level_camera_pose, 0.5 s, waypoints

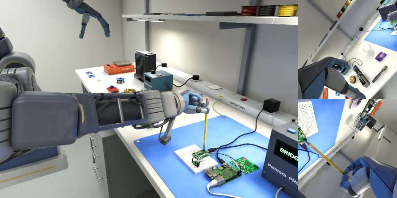R 168 263 559, 97 23 3, -4 0 100, 0, tips 14 29 89, 16 43 91, 5 38 53, -9 36 47. L -207 81 842, 0 100 0, -90 0 -45, 81, tips 13 10 103, 18 -89 104, 3 -89 105, -11 -90 102. Camera 1325, -1 38 92, 100 2 0
R542566390597523503496500600000t500500500i500500500m500500500r500500500 L448520460500600500410500455081t500500500i500500500m500500500r500500500

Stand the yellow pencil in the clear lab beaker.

R538549402596523518481500598000t502507498i503489491m500501499r500501499
